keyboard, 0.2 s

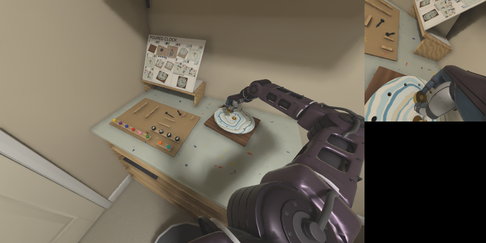R 261 418 530, 0 100 -1, -41 0 91, 11, tips 12 23 105, 13 55 105, 6 38 52, -8 35 47, -18 35 42. Base. Head -34 44. Camera 530, 0 69 72, 100 0 0

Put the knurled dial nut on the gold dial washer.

> d27 f9 w1 e2 x11
